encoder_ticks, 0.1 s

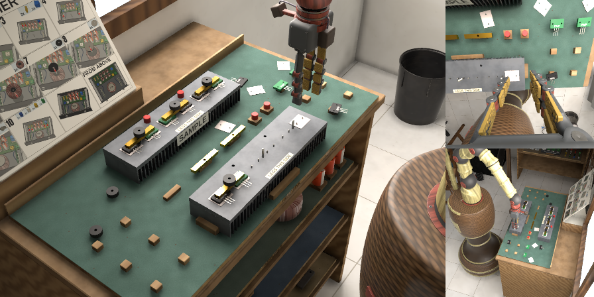R joints 73 -4 47 98 0 39 161, 166 -438 135, 0 -1 -100, -81 -58 0, 45. Torso joints 218. Base. Camera 616 502 890, -20 -72 -67, -96 28 -2
2878,2000,2583,3166,2049,2488,3882,45,218,0,0,2048

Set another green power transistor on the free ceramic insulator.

2906,2079,2563,3084,2048,2511,3855,45,218,0,0,2048
